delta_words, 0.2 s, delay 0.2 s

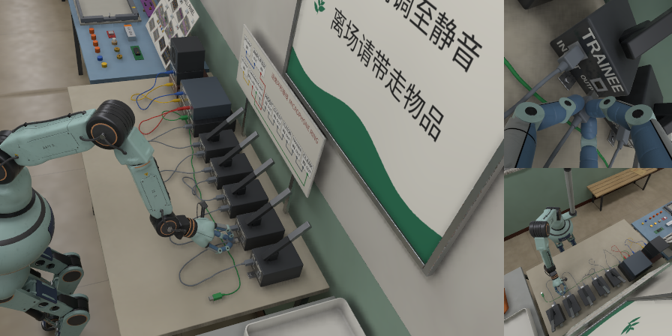R 94 1311 1035, 81 54 23, 51 -44 -74, 8, tips 0 -13 146, 5 3 143, -14 9 146. Base. Camera 1358, 9 69 72, 99 -13 0

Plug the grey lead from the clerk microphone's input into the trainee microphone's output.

R right 12 up 2 away 4 tipaway 1 ccw 3 tipright 3 close 8t499512494i500500500m511485491 B500500500
